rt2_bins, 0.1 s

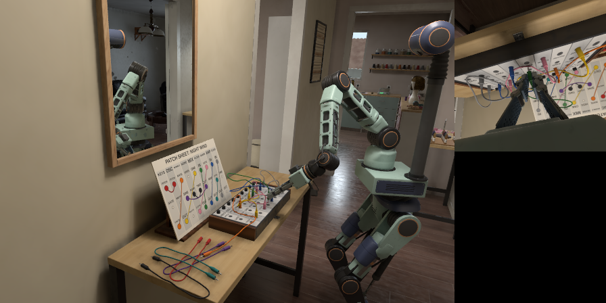R 530 222 906, 70 -27 -66, 38 93 1, 11. Base. Camera 622 1502 1450, 8 -96 -28, -99 -9 3

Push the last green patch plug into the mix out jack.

0 128 128 125 128 127 128 255 128 128 128
